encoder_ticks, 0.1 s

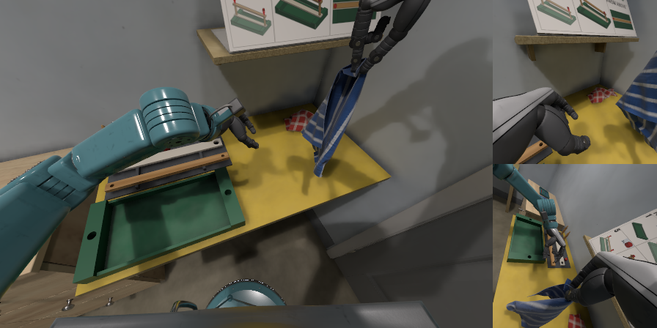R joints 100 44 -39 96 101 -103 -7, 490 -215 362, -1 0 -100, 46 89 0, 0, tips 14 40 125, 16 53 126, 6 45 63. L joints 74 26 -60 125 38 -81 99, 495 -31 193, 3 -64 -77, -100 -5 0, 23, tips 15 -20 124, 15 -74 126, 6 -44 74. Torso joints 215. Base. Head -2 52. Camera 183 -2 481, 62 -2 -79, -4 -100 0
3183,2554,1605,3137,3193,876,1970,0,14,40,125,16,53,126,6,45,63,2891,2344,1363,3465,2483,1130,3178,23,15,-20,124,15,-74,126,6,-44,74,215,0,0,2048,2025,2640

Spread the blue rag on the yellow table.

3219,2555,1573,3117,3210,885,1966,0,16,52,121,19,39,121,6,45,62,2890,2344,1362,3465,2483,1131,3177,23,15,-20,125,16,-73,125,6,-44,74,215,0,0,2048,2025,2638
